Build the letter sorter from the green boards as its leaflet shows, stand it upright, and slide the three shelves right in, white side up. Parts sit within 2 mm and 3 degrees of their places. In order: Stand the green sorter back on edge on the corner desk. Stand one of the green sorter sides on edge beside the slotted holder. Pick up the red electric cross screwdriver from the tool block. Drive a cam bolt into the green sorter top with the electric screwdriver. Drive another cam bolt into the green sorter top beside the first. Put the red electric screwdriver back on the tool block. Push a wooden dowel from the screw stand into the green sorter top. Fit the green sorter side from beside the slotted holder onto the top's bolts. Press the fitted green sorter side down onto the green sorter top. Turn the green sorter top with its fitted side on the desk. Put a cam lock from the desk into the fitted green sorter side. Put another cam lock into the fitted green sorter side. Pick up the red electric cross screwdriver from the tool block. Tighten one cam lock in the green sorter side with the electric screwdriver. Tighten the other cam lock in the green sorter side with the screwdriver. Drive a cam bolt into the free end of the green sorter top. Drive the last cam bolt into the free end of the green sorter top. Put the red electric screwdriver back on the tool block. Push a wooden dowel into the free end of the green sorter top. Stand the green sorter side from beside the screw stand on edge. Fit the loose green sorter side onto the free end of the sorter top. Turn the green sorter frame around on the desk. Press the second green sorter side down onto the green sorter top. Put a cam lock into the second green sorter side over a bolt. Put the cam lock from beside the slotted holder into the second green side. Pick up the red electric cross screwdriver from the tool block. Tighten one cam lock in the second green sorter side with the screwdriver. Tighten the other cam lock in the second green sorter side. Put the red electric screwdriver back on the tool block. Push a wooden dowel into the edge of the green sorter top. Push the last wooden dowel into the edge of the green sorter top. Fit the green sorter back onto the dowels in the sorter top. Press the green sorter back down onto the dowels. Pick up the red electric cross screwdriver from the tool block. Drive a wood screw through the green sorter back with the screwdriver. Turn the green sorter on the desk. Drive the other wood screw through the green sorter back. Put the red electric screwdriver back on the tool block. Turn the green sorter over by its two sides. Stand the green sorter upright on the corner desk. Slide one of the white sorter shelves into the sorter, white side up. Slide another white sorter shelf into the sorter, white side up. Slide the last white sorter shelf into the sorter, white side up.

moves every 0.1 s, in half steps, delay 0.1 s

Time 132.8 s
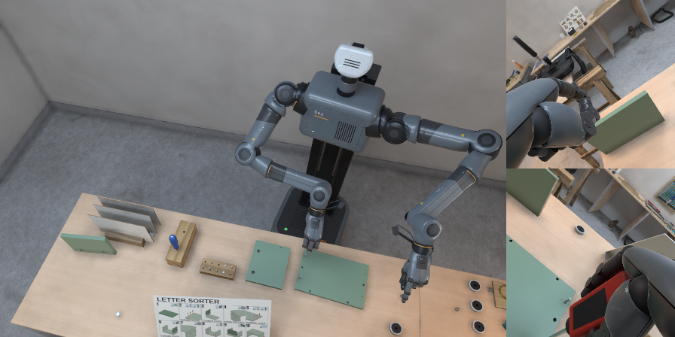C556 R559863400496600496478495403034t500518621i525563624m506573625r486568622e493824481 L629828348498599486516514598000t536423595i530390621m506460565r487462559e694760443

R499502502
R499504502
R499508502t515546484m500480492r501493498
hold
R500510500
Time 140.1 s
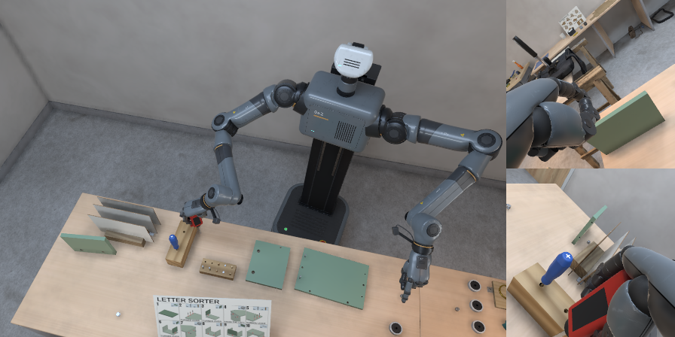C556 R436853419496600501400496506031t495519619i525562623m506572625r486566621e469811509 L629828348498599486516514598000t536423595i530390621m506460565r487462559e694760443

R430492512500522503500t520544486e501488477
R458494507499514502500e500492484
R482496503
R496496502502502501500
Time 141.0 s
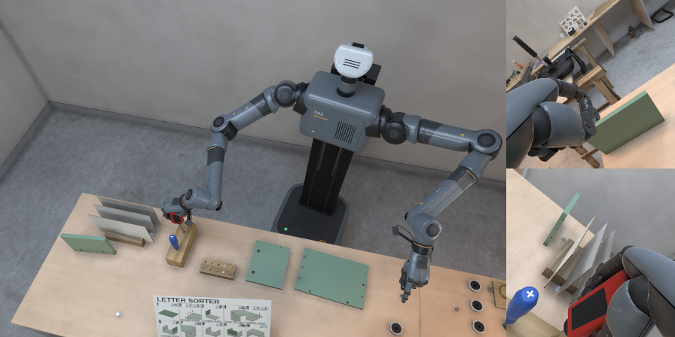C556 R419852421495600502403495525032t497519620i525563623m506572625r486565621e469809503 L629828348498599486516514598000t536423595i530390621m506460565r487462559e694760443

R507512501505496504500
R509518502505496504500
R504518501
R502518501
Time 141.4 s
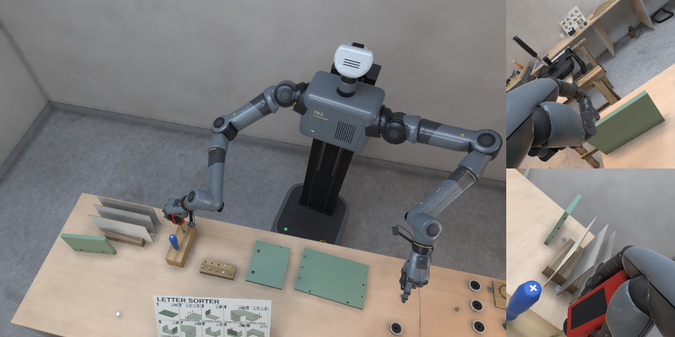C556 R420855422493600504403492522032t498519620i525563623m506572625r486565621e470810503 L629828348498599486516514598000t536423595i530390621m506460565r487462559e694760443

R502516501
R502510501
Rt520545485m500482493
hold
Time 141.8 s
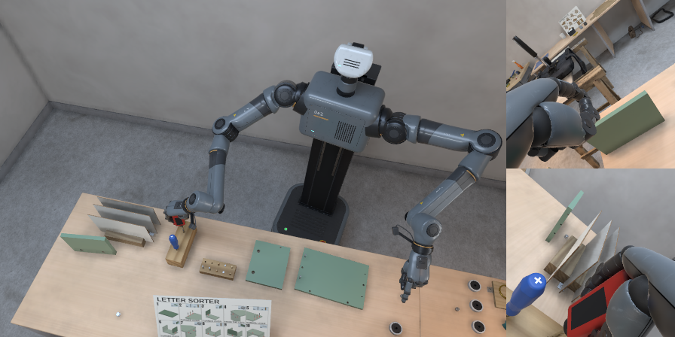C556 R420858422493600505403493522032t498519620i525563623m506572625r486565621e470811503 L629828348498599486516514598000t536423595i530390621m506460565r487462559e694760443

hold
R501514498499500502500
R501530498
R501542498499500502500
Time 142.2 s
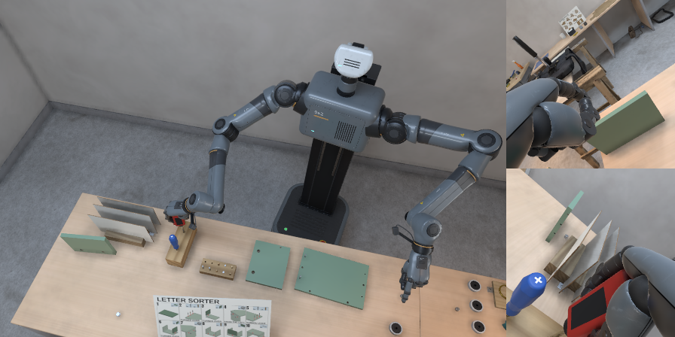C556 R420861422493600505403492522032t498519620i525563623m506572625r486565621e471812503 L629828348498599486516514598000t536423595i530390621m506460565r487462559e694760443

R500544497
R501540498499500502500
R501528498
R500520500
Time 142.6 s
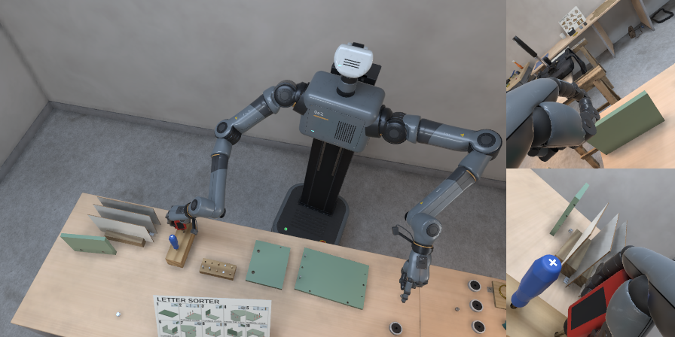C556 R420870422492600505403491522032t498519620i525563623m506572625r486565621e473815502 L629828348498599486516514598000t536423595i530390621m506460565r487462559e694760443

R500514500
R501508498t521545485i498477490
hold
R500498497
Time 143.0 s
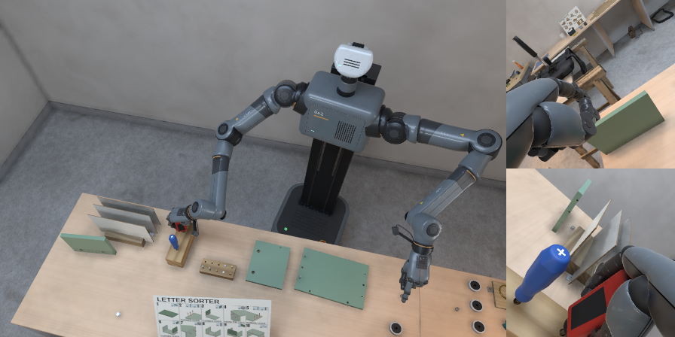C556 R420873422492600505403491523032t498519620i525563623m506572625r486565621e474816502 L629828348498599486516514598000t536423595i530390621m506460565r487462559e694760443

hold
R500500497t516535492i499482493m500486495r500496499
Rt505513499i500494498m500495498r500499500
Rt500499500i500501500m500501500r500501500
Rt500499500i500501500m500501500r500501500
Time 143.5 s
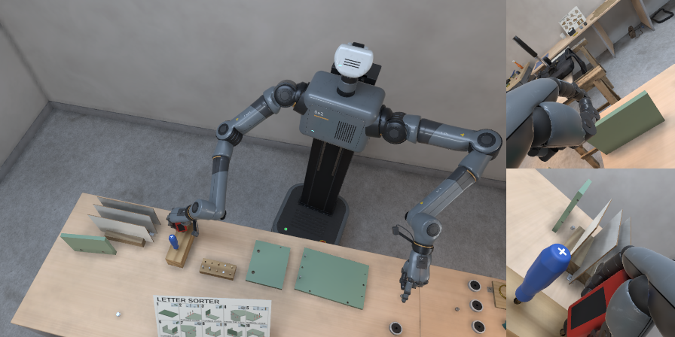C556 R420873422492600505403491523033t498518620i525563624m506572625r486565621e474816501 L629828348498599486516514598000t536423595i530390621m506460565r487462559e694760443

Rt501498500i500502500m500501500r500502500
Rt501498500i500502500m500502500r500502500
Rt504496500i501507500m500505499r499507500
Rt511493502i501513501m500510499r499513500
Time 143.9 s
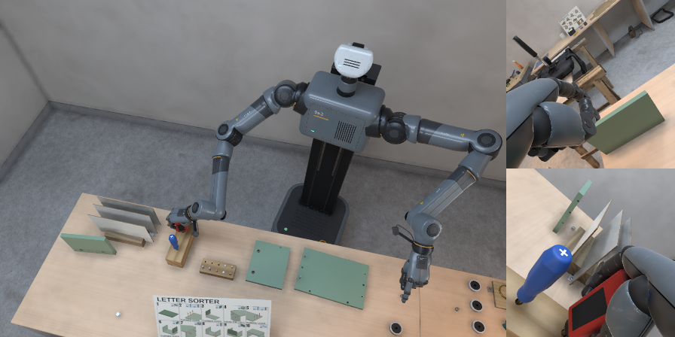C556 R420873421492600504403491522039t498515620i525566624m506575626r486568621e474816501 L629828348498599486516514598000t536423595i530390621m506460565r487462559e694760443

Rt515490503i502517501m500516499r498522499
Rt512492503i501515501m500511500r499515499
Rt508496502i501509500m500504500r499508500
Rm500499500r500501500
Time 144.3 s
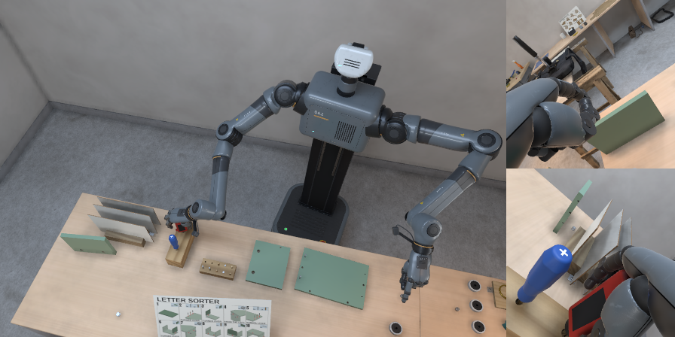C556 R420873421492600504403491522066t513505623i527585625m506590625r484588620e474816501 L629828348498599486516514598000t536423595i530390621m506460565r487462559e694760443

Rm500498500
Rt501501500
Rt501501500
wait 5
R500496500
R500480500e492488504
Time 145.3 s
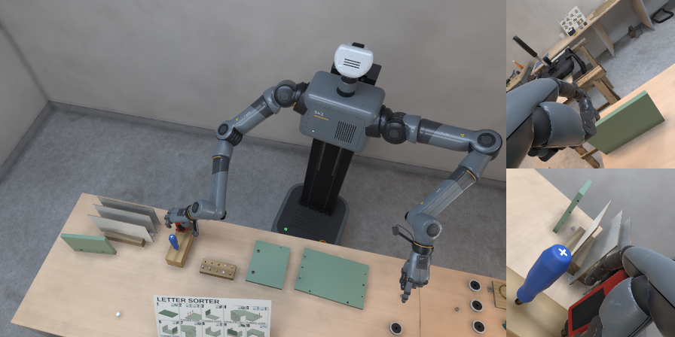C556 R420873421492600504403491523066t516505624i527587625m506588625r484588621e474816502 L629828348498599486516514598000t536423595i530390621m506460565r487462559e694760443

R500460500
R499438502
R500422500
R500416500
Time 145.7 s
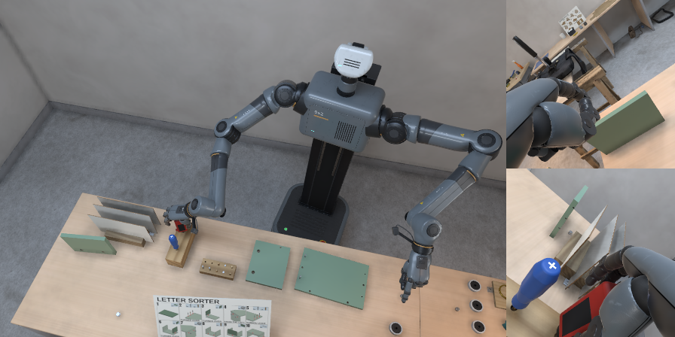C556 R420865421492600504403491522066t516505624i527587625m506588625r484588621e471813503 L629828348498599486516514598000t536423595i530390621m506460565r487462559e694760443

R500422500
R498438499
R498456499e491482498
R500480500e493486499
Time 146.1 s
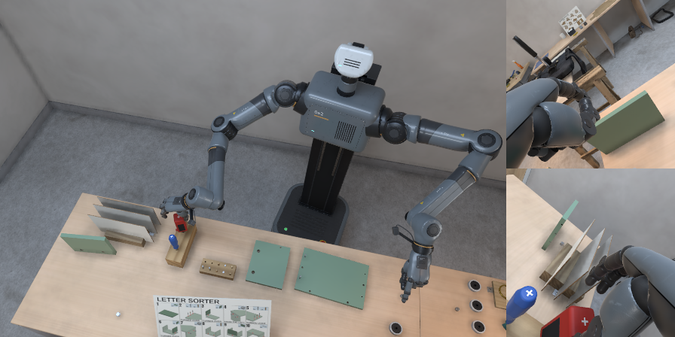C556 R420847421492600504403491522066t516505624i527587625m506588625r484588621e468807504 L629828348498599486516514598000t536423595i530390621m506460565r487462559e694760443

R500492500
hold
hold
hold
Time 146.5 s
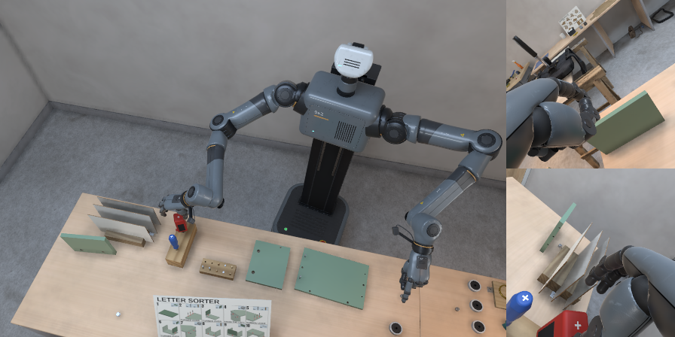C556 R420845421492600504403491522066t517505624i527587625m506588625r484588621e468807504 L629828348498599486516514598000t536423595i530390621m506460565r487462559e694760443

hold
R500502500
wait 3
Rt500499500i500501500
Rt500496500i501506501m500503500r501493499
Rt500489500i501511501m500509501r502470490
Rt500485499i501515499m500515500r503455467
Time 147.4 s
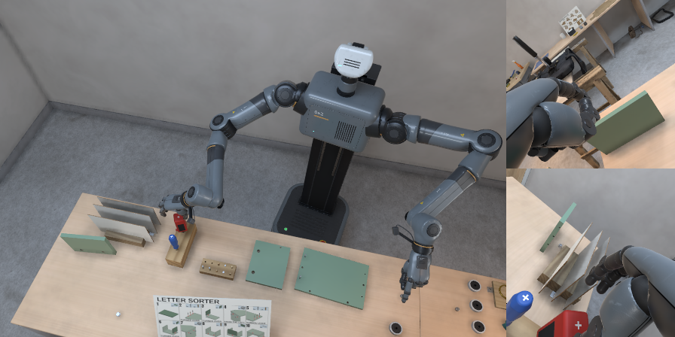C556 R420845421492600504403491522071t516503624i528592626m506590625r484584620e468807503 L629828348498599486516514598000t536423595i530390621m506460565r487462559e694760443

Rt501486498i501512498m500515500r502463452
Rm500510499r501483459
hold
Rr500500493
